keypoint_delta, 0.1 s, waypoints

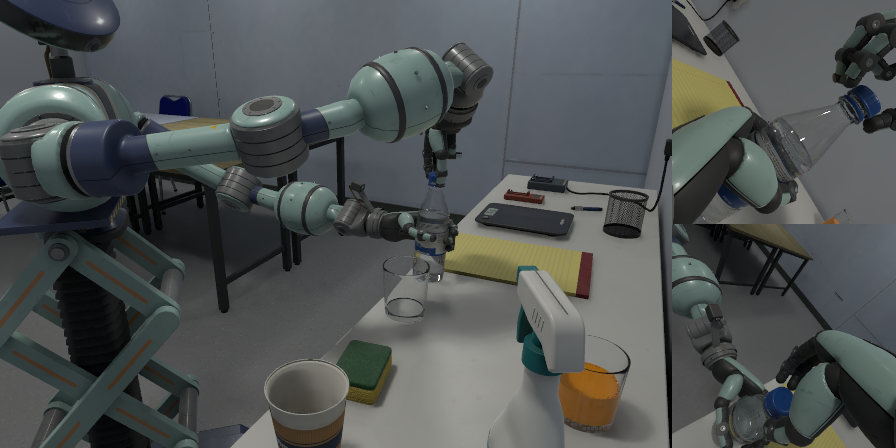R 183 236 879, 1 100 1, -1 -1 100, 42, tips 15 18 124, 24 75 125, 6 75 125, -10 40 64. L 184 347 850, 32 0 -95, -95 -2 -32, 23, tips 16 -34 122, 21 -79 125, 4 -65 122, -12 -72 120. Camera 451, -1 35 94, 100 2 0

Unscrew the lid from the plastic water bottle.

R500498499483501499518501503t500500500i500500500m500500500r500500502 L500502500515501505486501496t500489497i500505500m500503499r500502500
